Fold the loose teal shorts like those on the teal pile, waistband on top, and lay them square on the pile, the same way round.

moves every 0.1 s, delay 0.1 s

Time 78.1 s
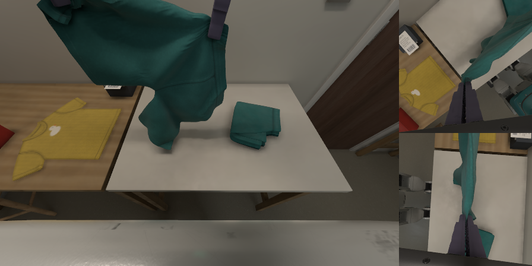C554 R507527324482598502509500600003e575496287 L443515322500600500586500450002e403482267 E500554

hold
hold
hold
hold
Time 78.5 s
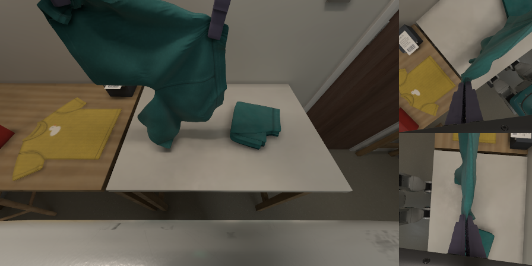C554 R507527324482598502509500600003e575496287 L443515322500600500586500450002e403482267 E500554

hold
hold
hold
hold
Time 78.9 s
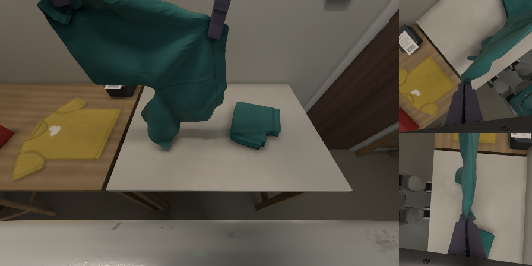C554 R507527324482598502509500600003e575496287 L443515322500600500586500450002e403482267 E500554

hold
hold
hold
hold
